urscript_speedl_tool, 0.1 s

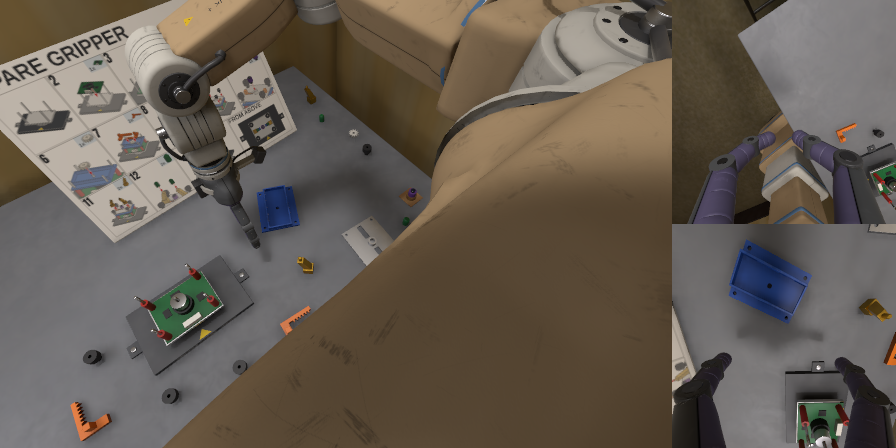R -188 530 321, -1 100 -1, 59 0 -81, 121, tips 0 -69 146, 0 68 147. L -462 401 -224, 0 100 0, -22 0 97, 18, tips 0 18 146, 0 -17 146. Base. Head -54 60. Camera 618, 0 87 50, 100 0 0

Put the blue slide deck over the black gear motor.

speedl(in_tool([0.179, -0.085, 0.069, 0.04, 0.00, 0.85]), a=5) # right
rq_move(12) # right
set_thumb([0.000, 0.000, 0.000]) # right
set_index([0.000, 0.000, 0.000]) # right
speedl(in_tool([0.000, 0.000, 0.000, 0.00, 0.00, 0.00]), a=5) # left
rq_move(218) # left
set_thumb([0.000, 0.000, 0.000]) # left
set_index([0.000, 0.000, 0.000]) # left
set_base([0.000, 0.000, 0.00])
set_head([0.00, 0.00])
